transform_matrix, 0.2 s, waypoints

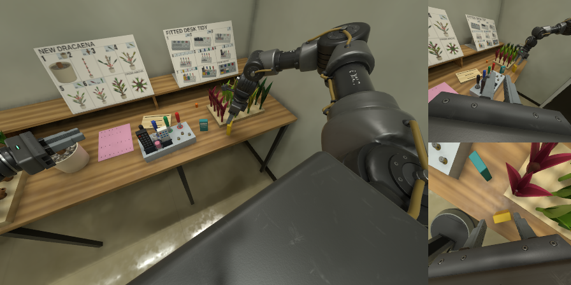R 565 -420 122, 20 17 -97, 63 -78 0, 59. L 566 143 327, 34 -92 -21, -94 -35 0, 19. Base. Head -32 52. Camera 114 -41 658, 52 -33 -79, -53 -85 0
right matrix: 0.754 0.626 0.200 0.565 0.603 -0.780 0.166 -0.420 0.260 -0.004 -0.966 0.122; gripper: 0.059
left matrix: 0.073 -0.937 0.342 0.566 -0.200 -0.350 -0.915 0.143 0.977 -0.001 -0.213 0.327; gripper: 0.019
base: 0.000 0.000 0.000
head: -0.558 0.907

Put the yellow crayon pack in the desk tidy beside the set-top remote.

right matrix: 0.742 0.639 0.204 0.567 0.617 -0.769 0.165 -0.426 0.262 0.004 -0.965 0.104; gripper: 0.062
left matrix: 0.078 -0.938 0.337 0.566 -0.203 -0.346 -0.916 0.143 0.976 0.003 -0.217 0.327
